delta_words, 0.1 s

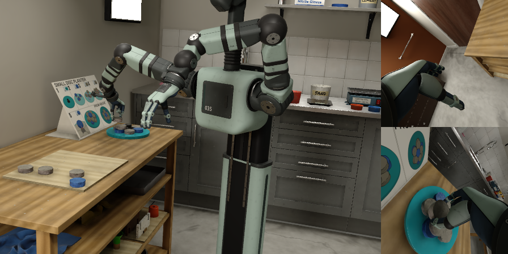R -353 464 2093, 1 100 -1, 48 0 87, 31, tips 12 10 105, 12 68 105, 5 38 53, -8 36 47. L -84 271 1189, 0 100 0, 68 0 74, 81, tips 13 10 103, 18 -89 104, 3 -89 105, -11 -90 102. Base. Camera 549, 1 23 97, 100 -6 0

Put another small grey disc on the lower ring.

R right 7 away 22 cw 2 close 15t501518498i502482497m500500500r500500500 L near 1 tipaway 0 B500500500
